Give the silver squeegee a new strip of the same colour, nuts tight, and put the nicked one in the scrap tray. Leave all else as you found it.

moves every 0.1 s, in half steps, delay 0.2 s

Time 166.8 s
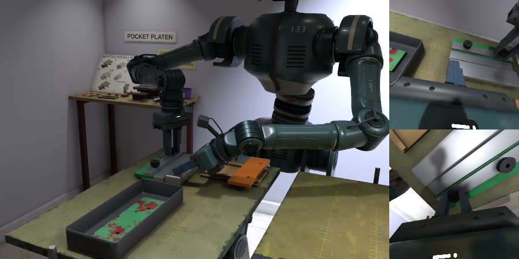C515 R481590515500600500446500416028e450535583 L487589475420553529535502594000e604558472

R497500497500382500500
R497500497500382500500
R497502497501382499500
R497502497500384500500
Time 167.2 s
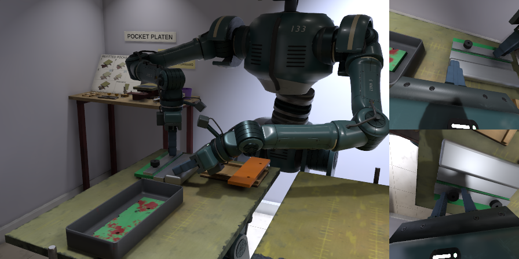C515 R481589515499600500532500405034e449532582 L487589475420553529535502594000e604558472

R497502497500382500500
R497500497501382499500e496484498
R496500498501384499500
R496502498500384500500
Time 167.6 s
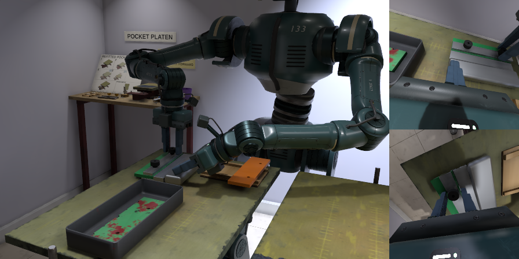C515 R481589515500600500594500467034e449529582 L487589475420553529535502594000e604558472

R497502497500382500500
R497502497500382500500
R497504497500382500500e497486497
R497504497500384500500
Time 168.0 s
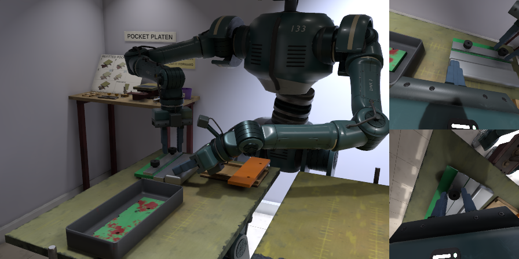C515 R481588515500600500585500553034e448528582 L487589475420553529535502594000e604558472

R497502497501384499500
R497502497501384499500
R497502497500382500500
R497504497500382500500e497488500
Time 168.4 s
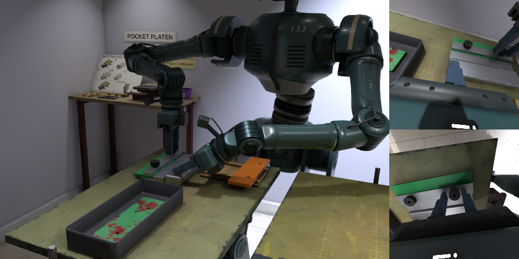C515 R481588515500600500512500599034e448525581 L487589475420553529535502594000e604558472

R497504497500382500500
R497502497500382500500
R499502499501384499500
R497502497501384499500
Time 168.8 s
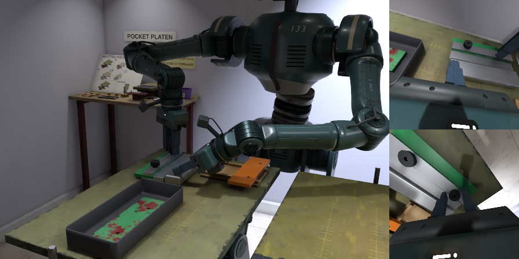C515 R481588515500600500430500571034e448523581 L487589475420553529535502594000e604558472

R497504497500382500500e497486500
R497504497499390499500
R497502497500432500500
hold
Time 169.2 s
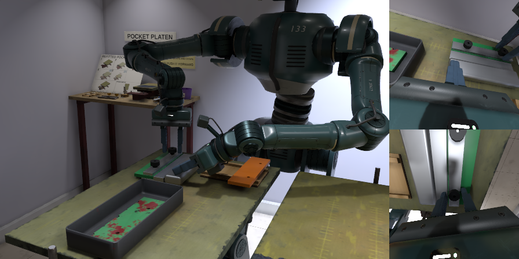C515 R481588515500600500400500491034e447521580 L487589475420553529535502594000e604558472

hold
R497502497501500499500
hold
hold
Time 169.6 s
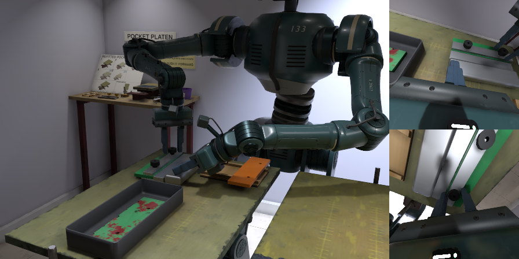C515 R481588515499600500404499471034e447521580 L487589475420553529535502594000e604558472

R497504497500550500466
R497504497500600500500
R497504497500616500500
R497504497500618500500e501504499
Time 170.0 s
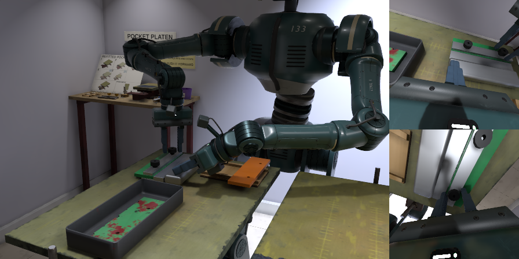C515 R481588515500600500400500497027e448522580 L487589475420553529535502594000e604558472

R497504497500618500500
R499504496501618499500
R500504497501616499500
R500504497500616500500
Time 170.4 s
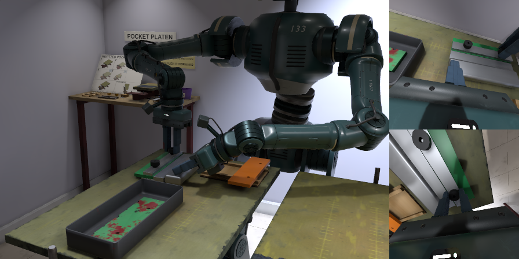C515 R481588515499600500435500576024e448524581 L487589475420553529535502594000e604558472

R499504496500618500500e500502500
R499504496500618500500
R499504496500616500500
R500502494500618500500
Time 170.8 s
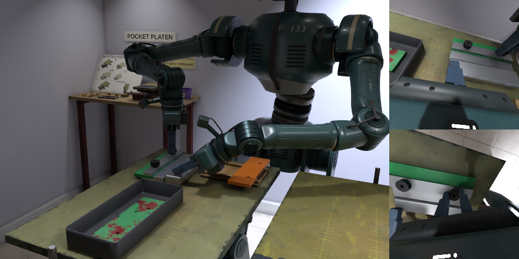C515 R481588516500600500519500598023e448525581 L487589475420553529535502594000e604558472

R500502494500618500500
R499504493499618499500
R499504493499616499500e501506501
R499502493500616500500
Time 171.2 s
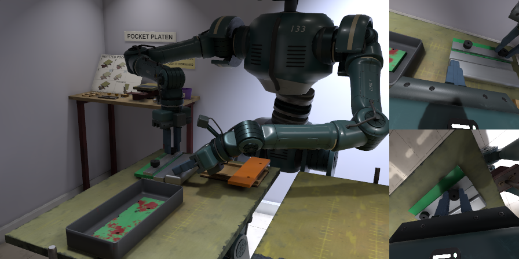C515 R481588516500600500589500546023e448528582 L487589475420553529535502594000e604558472

R499502493500618500500
R499502493500618500500
R497502494500616500500
R497502494500616500500e501506501
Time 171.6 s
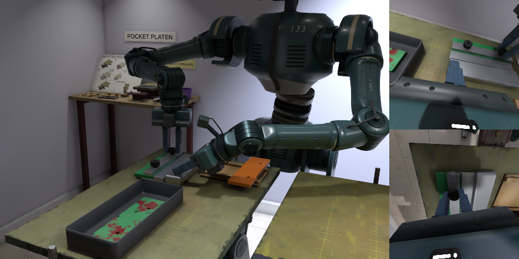C515 R481589516500600500591500460023e449530582 L487589475420553529535502594000e604558472

R497502494500618500500
R497502494500618500500
R497502494500616500500
R497502494500616500500e501508501
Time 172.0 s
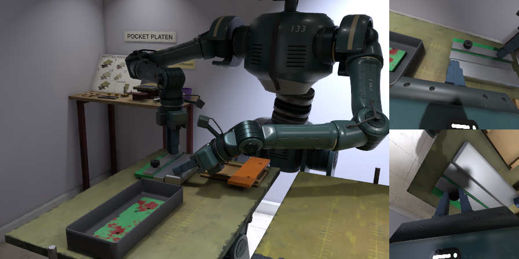C515 R481589516500600500526500403023e450533583 L487589475420553529535502594000e604558472

R497502494500618500500
R497502494500610500500
R497502494500568500500
hold
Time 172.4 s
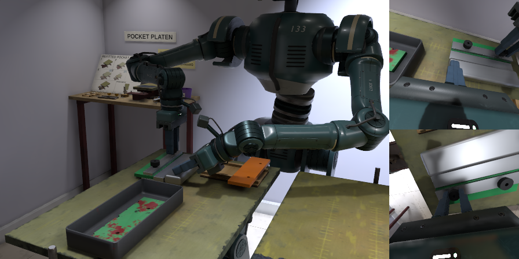C515 R481589516500600500441500419023e450535583 L487589475420553529535502594000e604558472

R497502494500504500500
hold
hold
R497502494500448500511
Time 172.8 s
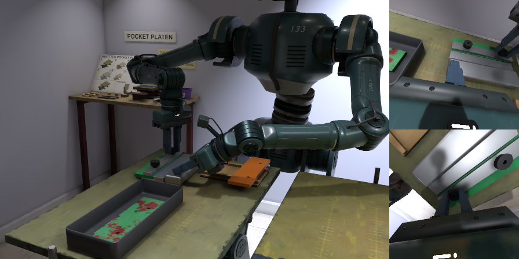C515 R481589516500600500426500433023e450536583 L487589475420553529535502594000e604558472

R499502496500398500500e496484496
R497502497500382500500
R496504498500382500500
R497504500500382500500
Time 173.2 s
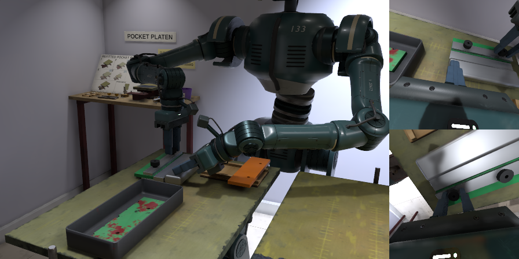C515 R481588515500600500466500406034e450533583 L487589475420553529535502594000e604558472

R497502497500384500500
R497502497501384499500e496486498
R496504498501382499500
R497504497500382500500
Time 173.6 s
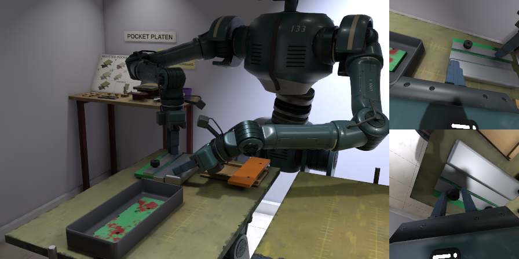C515 R481589515500600499552500415034e449531583 L487589475420553529535502594000e604558472

R497504497500384500500
R497502497500384500500e497486497
R496502498500382500500
R497502497500382500500
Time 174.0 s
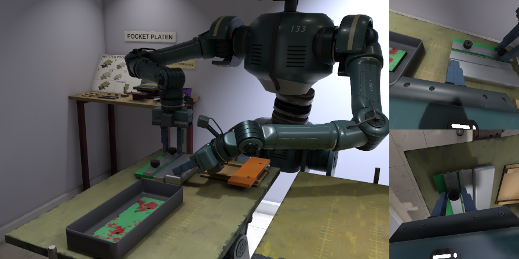C515 R481589516500600500599500488034e449529582 L487589475420553529535502594000e604558472

R499504499500384500500
R497504497500382500500e499488496
R497502497501382501500
R497502497500384500500
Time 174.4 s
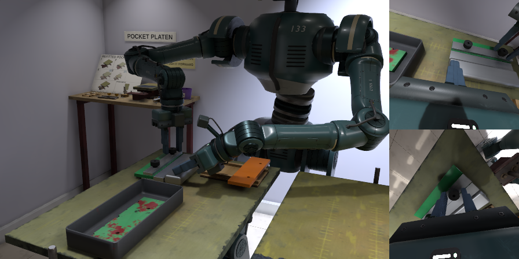C515 R481589516500600499571500570034e448527582 L487589475420553529535502594000e604558472

R497504497501384499500
R497502497501384499500
R497502497500382500500e499488496
R497504497500382500500
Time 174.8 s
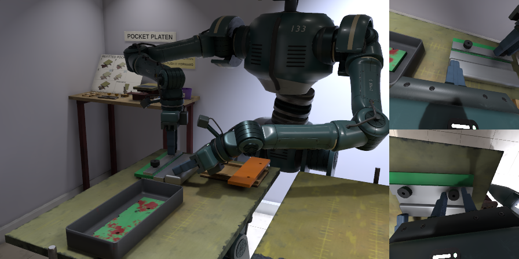C515 R481589516500600500490500599034e448525581 L487589475420553529535502594000e604558472

R497502497500384500500
R497502497500382500500
R497502497500382500500e499490499
R497504497501384499500
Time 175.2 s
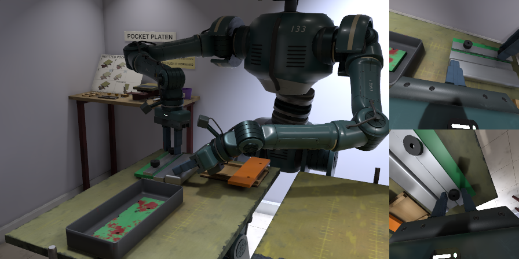C515 R481589516500600500416500554034e448523581 L487589475420553529535502594000e604558472

R497504497501392499500
R497502497500432500500
R497502497500476500500
hold
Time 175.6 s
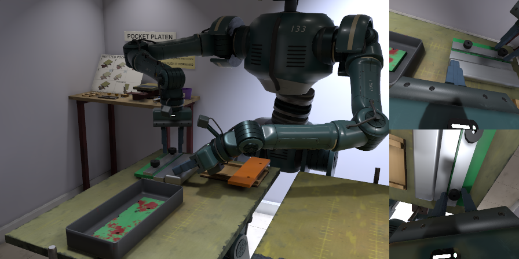C515 R481589516500600500403500475034e448522581 L487589475420553529535502594000e604558472

hold
R497504497501550499466e499496501
R497504497501600499500
R499502496500616500500
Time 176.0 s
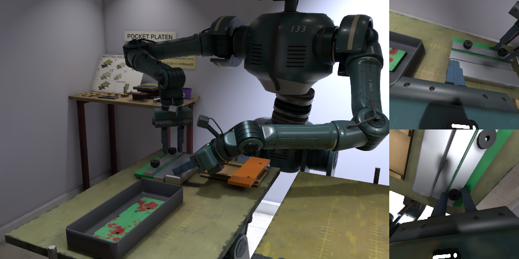C515 R481589516500600500403500476034e447521580 L487589475420553529535502594000e604558472

R499502496500618500500
R499502496500618500500
R499502496500618500500e500502500
R499502496500616500500
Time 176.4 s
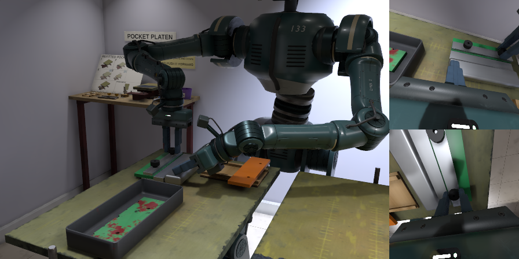C515 R481589516500600500420500560024e448524581 L487589475420553529535502594000e604558472

R499502496500616500500
R499502496500618500500
R499502496500618500500
R499502496500618500500
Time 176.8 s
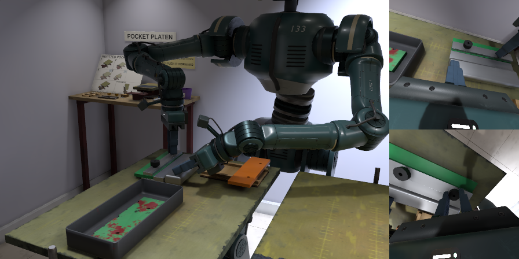C515 R481589516500600500496500600023e448525581 L487589475420553529535502594000e604558472

R499502496500618500500e500506503
R499502496500616500500
R499502496500616500500
R499502496500618500500
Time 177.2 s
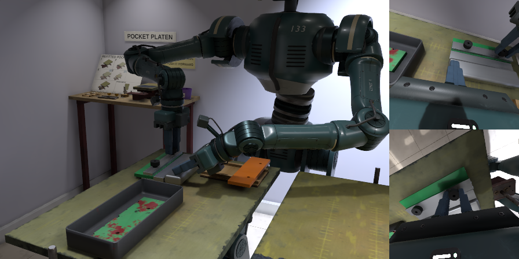C515 R481589515500600500576500565023e448527581 L487589475420553529535502594000e604558472

R499502496500618500500e501506501
R499502496500616500500
R499502496500618500500
R499502496500618500500
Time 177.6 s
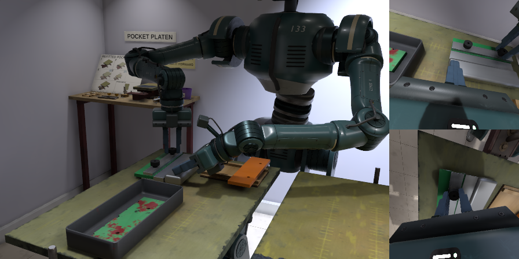C515 R481589515500600500598500482023e449529582 L487589475420553529535502594000e604558472

R499502496500618500500e501508501
R499502496500616500500
R499502496500616500500
R499502496500618500500
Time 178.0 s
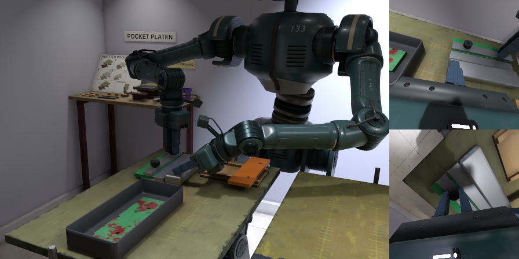C515 R481589516500600500546500411023e449532583 L487589475420553529535502594000e604558472

R500502494500618500500e503508497
R500502494500618500500
R500502494499608499500
R500502494499566499500
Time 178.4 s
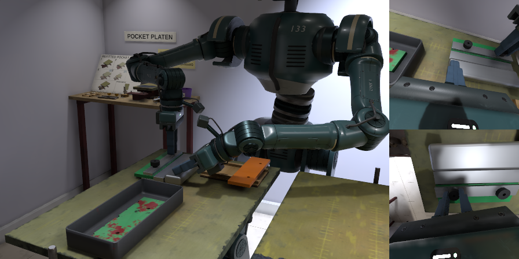C515 R481589516499600500460500408023e450534583 L487589475420553529535502594000e604558472

R500502494500522500500
hold
R500502494499500499500
hold
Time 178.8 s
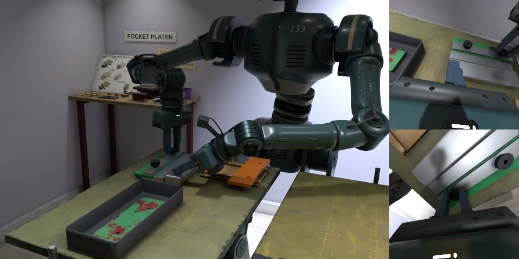C515 R481589516499600500426500432023e450536583 L487589475420553529535502594000e604558472

hold
R500502494500450500511
R500502494500400500500e494484497
R499502496501382499500
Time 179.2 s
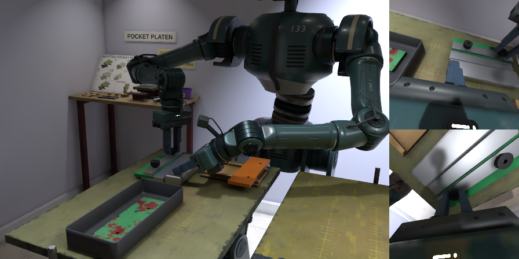C515 R481589516499600500437500422026e450535583 L487589475420553529535502594000e604558472

R496502498501382499500
R496504498499382499500
R497504497499382499500
R497504497500382500500e497486497
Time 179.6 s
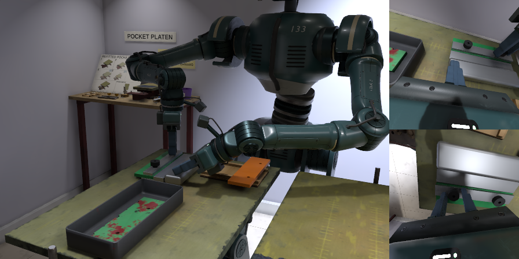C515 R482589515500600499522499402034e449532583 L487589475420553529535502594000e604558472

R497502497501382501500
R496502498500382500500
R497504497501384499500
R497504497503384500500
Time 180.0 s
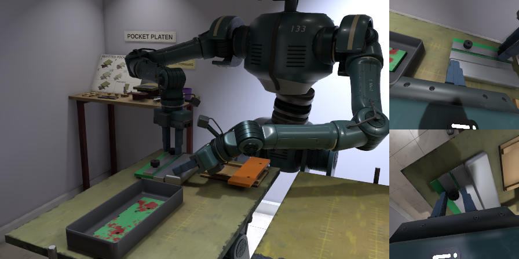C515 R482589515500600499590500457034e449530582 L487589475420553529535502594000e604558472

R497502497500384500500e497486497
R497502497500382500500
R497502497500382500500
R497504497501384499500
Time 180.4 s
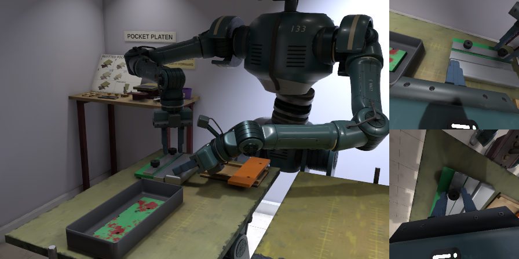C515 R481589515500600500590501543034e448528582 L487589475420553529535502594000e604558472

R496502498500384500500e499486496
R497502497500384500500
R497504497500384500500
R497504497501382499500
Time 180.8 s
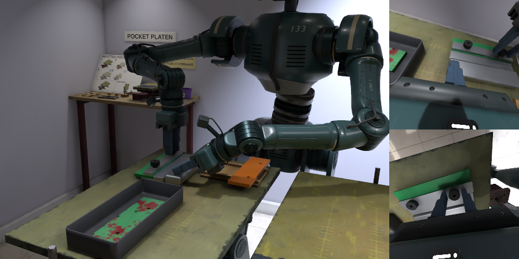C515 R481589515500600500523500597034e448525581 L487589475420553529535502594000e604558472

R497502497501382499500
R497502497500382500500e497488500
R497504497500382500500
R497504497500384500500
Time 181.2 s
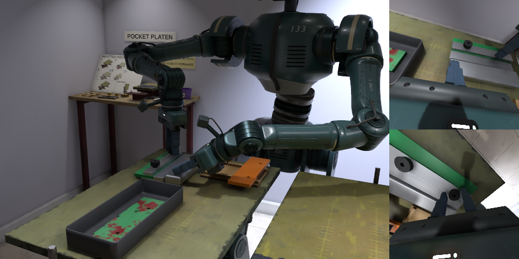C515 R481589515500600500438500579034e448524581 L487589475420552529535502594000e604558472

R497502497501384499500
R499502499501382499500e499490499
R497504497500390500500
R497502497499432499500
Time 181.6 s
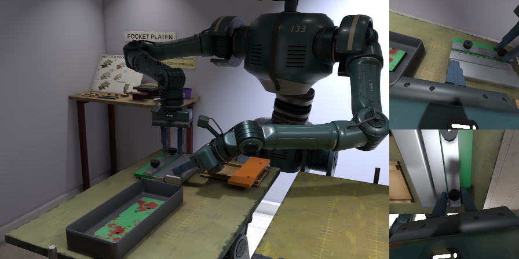C515 R482589515500600500400500501034e448522580 L487589475420553529535502594000e604558472

R497502497
hold
hold
R497504497501550501466
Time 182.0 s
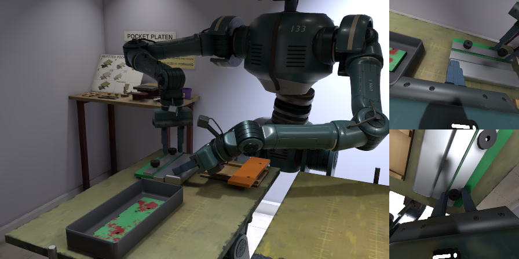C515 R482589515500600499404500471034e447521581 L487589475420553529535502594000e604558472

R497504497503600500500e500500497
R497502497501616499500
R499502496500616500500
R499502496500616500500
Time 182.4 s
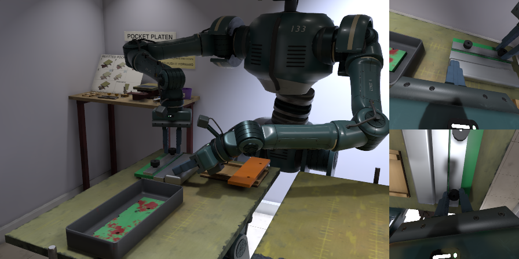C515 R481589515500600500405500530024e448522580 L487589475420552529535502594000e604558472

R499502496500618500500
R499502496500618500500
R499502496500616500500e501504499
R499502496500616500500
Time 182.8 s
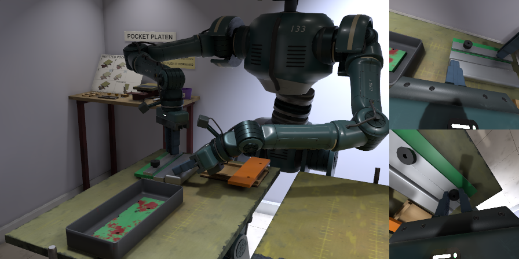C515 R481589515500600500464500593023e448525581 L487589475420553529535502594000e604558472

R499502496500618500500
R500502494500618500500
R500502494500618500500
R500502494500618500500e501506499
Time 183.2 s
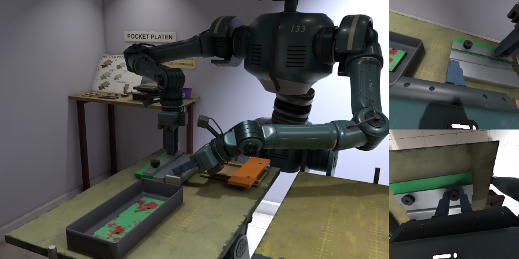C515 R481589516500600500550500586023e448526582 L487589475420553529535502594000e604558472

R500502494500616500500
R500502494501616499500
R499502493501618499500
R499502493501618499500e501508499
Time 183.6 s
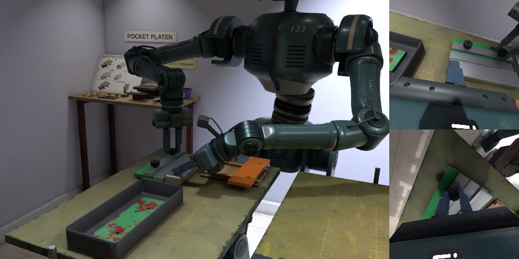C515 R481589516500600500599500515023e449529582 L487589475420553529535502594000e604558472

R499502493500616500500
R499502493500616500500
R499502493500618500500
R499502493500618500500e501508501
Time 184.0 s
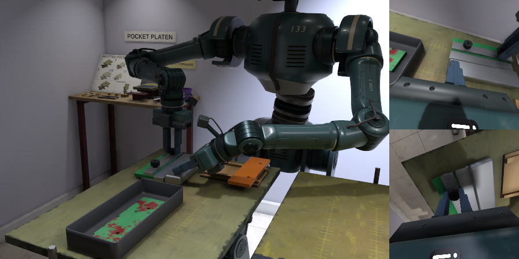C515 R481589516499600500574500432023e449531582 L487589475420553529535502594000e604558472

R497502494499616499500
R497502494500616500500
R497502494500618500500
R499502493499618499500e503508500
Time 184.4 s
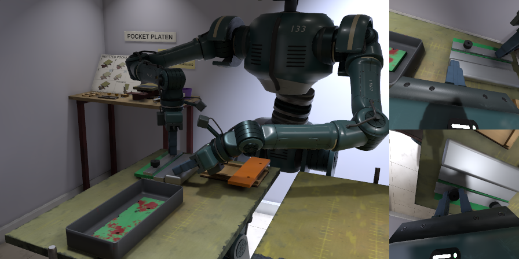C515 R481589516499600500493500400023e450533583 L487589475420553529535502594000e604558472

R497502494500610500500
R497502494500568500500
hold
hold
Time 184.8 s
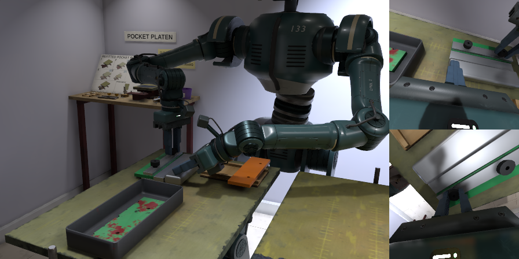C515 R481589516500600500428500431023e450535583 L487589475420553529535502594000e604558472

R497502494500500500500
hold
R497502494499492499511
R497502494499450499500
R497502497500404500500
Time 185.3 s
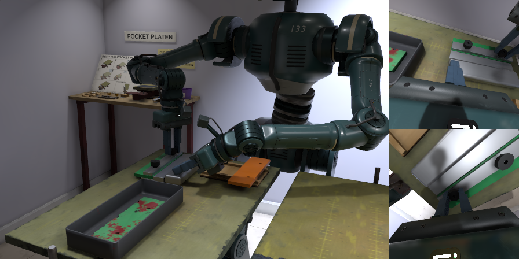C515 R481589515500600500428500431028e450535583 L487589475420553529535502594000e604558472

R499502499501386501500
R499504499500384500500e496486498
R497504497501382499500
R496504498501382499500
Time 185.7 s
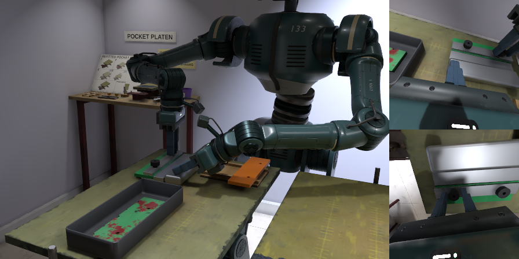C515 R482589515500600499499499400034e450533583 L487589475420553529535502594000e604558472

R497502497500384500500e496484498
R499502499500384500500
R497502497500382500500
R497504497500382500500
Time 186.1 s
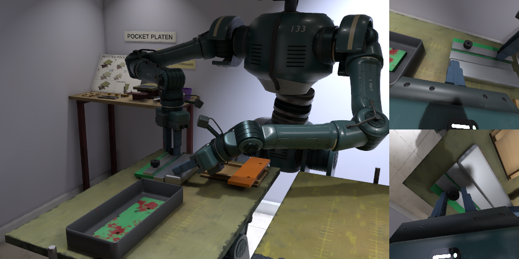C515 R482589515500600500578500437034e449530582 L487589475420553529535502594000e604558472

R497504497500384500500
R497502497501384499500e497488497
R497502497501382499500
R497502497500382500500
